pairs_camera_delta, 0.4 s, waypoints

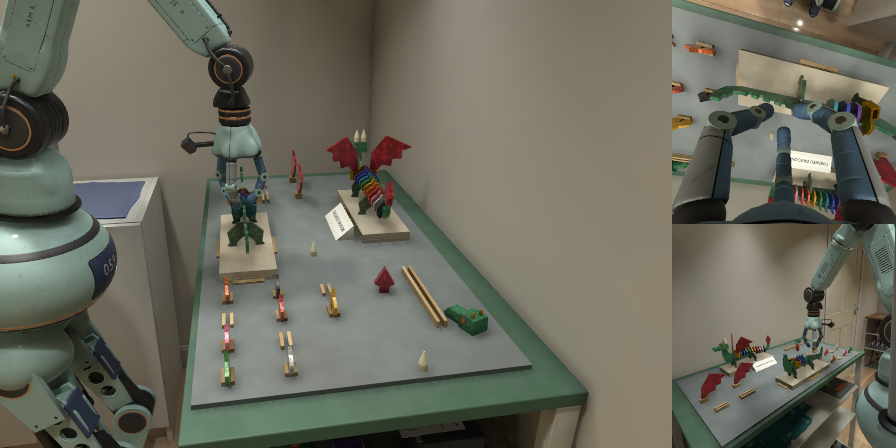R -190 -51 1056, -1 92 39, 11 -39 92, 26, tips 0 -22 147, 18 10 147, -18 10 147. Base. Camera 514, 1 -92 -39

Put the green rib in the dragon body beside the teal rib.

position x=+15 y=+53 z=-125 rotation rx=-0.5 ry=+23.2 rz=+9.8 grip=-1 thumb thumb_x=+0 thumb_y=+1 thumb_z=+0 index index_x=+0 index_y=+0 index_z=+0 middle middle_x=+0 middle_y=+1 middle_z=+0
